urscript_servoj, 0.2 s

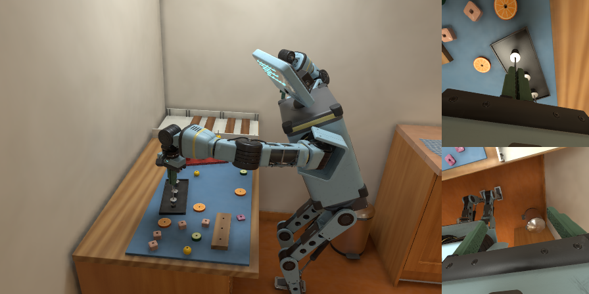R joints 88 118 -9 134 -37 116 -142, 156 -396 1195, 0 0 -100, 1 -100 0, 110. L joints 132 36 -106 62 -75 90 83, 630 329 1024, 1 -1 -100, 86 -50 1, 3. Torso joints 418. Base. Camera 339 1461 1761, 8 -89 -45, -99 -10 2
servoj([1.5366, 2.0678, -0.1524, 2.3391, -0.6380, 2.0187, -2.4794]) # right
rq_move(0) # right
servoj([2.2967, 0.6364, -1.8574, 1.0755, -1.3110, 1.5694, 1.4508]) # left
rq_move(247) # left
set_torso([0.418])
set_base([0.000, 0.000, 0.0000])

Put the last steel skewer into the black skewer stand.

servoj([1.5264, 2.0668, -0.1433, 2.3366, -0.6377, 2.0170, -2.4778]) # right
servoj([2.2784, 0.6417, -1.8453, 1.0828, -1.3244, 1.5619, 1.2722]) # left
rq_move(254) # left
set_base([0.000, 0.000, -0.0001])
